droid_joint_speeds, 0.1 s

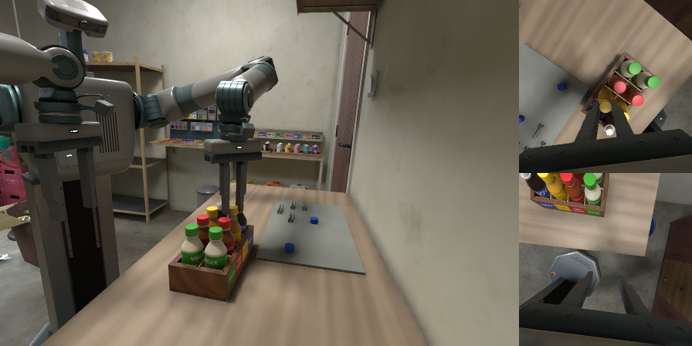R joints 105 41 -92 137 -77 87 -108, 410 -155 979, 0 0 -100, 40 -92 0, 60. L joints 113 27 -115 103 -73 72 48, 589 114 947, 0 0 -100, -36 -93 0, 27. Torso joints 646. Base. Camera 978 -325 1180, -56 79 -24, 81 59 4

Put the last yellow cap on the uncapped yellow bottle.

[0.00, 0.00, 0.00, 0.00, 0.00, 0.00, 0.00, 0.53, -0.02, 0.00, -0.03, 0.05, -0.08, -0.05, 0.06, 1.00, 0.000, 0.000, 0.000, 0.00]
